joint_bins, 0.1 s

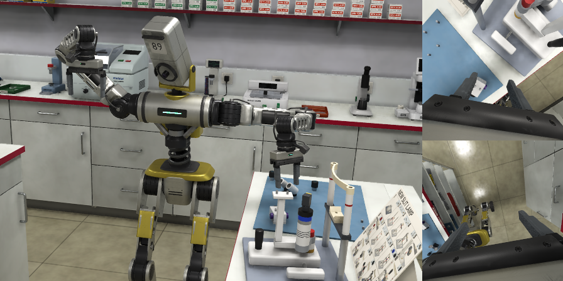R joints -5 132 44 103 -39 106 -140, 301 -269 483, 0 0 -100, 0 -100 0, 110. L joints 103 107 -95 124 -96 95 53, 281 468 208, 9 11 -99, 59 -81 -3, 66. Torso joints 416. Base. Camera 2003 475 846, -95 -16 -28, -18 98 4

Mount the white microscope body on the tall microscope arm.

128 128 128 128 128 128 128 255 122 141 123 136 126 121 115 152 128 128 128 128
